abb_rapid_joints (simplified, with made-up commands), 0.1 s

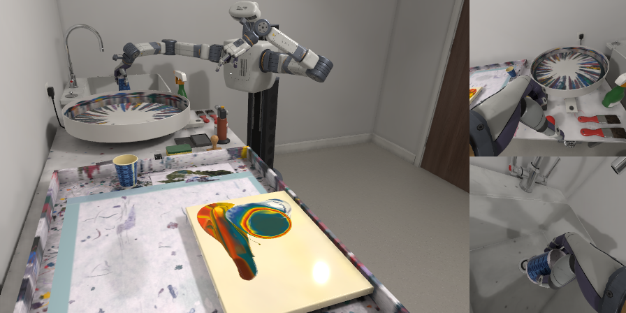R joints 102 75 -100 88 -124 96 -85, 513 -601 887, 0 0 -100, 8 -100 0, 52, tips 14 11 124, 21 76 126, 4 80 125, -13 75 122, -28 90 109. L joints 96 69 -60 112 99 -74 45, 497 227 1091, -1 -44 -90, -98 18 -8, 34, tips 15 12 123, 20 -38 68, 6 -37 69, -13 -107 122, -19 -35 59. Torso joints 553. Base. Camera 1655 1270 1366, -69 -59 -42, -65 76 1
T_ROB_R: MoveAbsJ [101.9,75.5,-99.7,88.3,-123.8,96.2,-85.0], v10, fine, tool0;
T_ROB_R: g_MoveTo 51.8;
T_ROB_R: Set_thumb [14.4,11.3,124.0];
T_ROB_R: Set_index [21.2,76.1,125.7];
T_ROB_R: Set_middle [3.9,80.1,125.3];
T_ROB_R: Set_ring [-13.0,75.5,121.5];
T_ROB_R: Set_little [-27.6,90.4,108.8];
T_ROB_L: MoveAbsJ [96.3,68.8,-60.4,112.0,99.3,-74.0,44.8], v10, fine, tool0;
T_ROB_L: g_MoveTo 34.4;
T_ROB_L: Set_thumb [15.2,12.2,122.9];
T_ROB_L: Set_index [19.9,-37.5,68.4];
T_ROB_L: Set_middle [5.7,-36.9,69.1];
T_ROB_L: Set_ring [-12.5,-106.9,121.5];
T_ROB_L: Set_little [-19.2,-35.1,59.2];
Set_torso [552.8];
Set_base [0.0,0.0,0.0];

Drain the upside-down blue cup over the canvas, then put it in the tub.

T_ROB_R: MoveAbsJ [95.8,75.5,-101.6,88.4,-124.9,89.8,-80.3], v300, fine, tool0;
T_ROB_R: g_MoveTo 36.9;
T_ROB_R: Set_thumb [14.2,16.2,123.7];
T_ROB_R: Set_index [20.9,73.6,125.4];
T_ROB_R: Set_middle [4.0,78.8,125.1];
T_ROB_R: Set_ring [-13.0,75.1,121.5];
T_ROB_R: Set_little [-27.5,90.5,108.9];
T_ROB_L: g_MoveTo 34.5;
T_ROB_L: Set_thumb [15.1,12.0,123.1];
T_ROB_L: Set_index [20.1,-36.8,69.1];
T_ROB_L: Set_middle [5.7,-36.9,69.2];
T_ROB_L: Set_little [-19.5,-34.8,59.4];
Set_base [0.2,0.2,0.0];
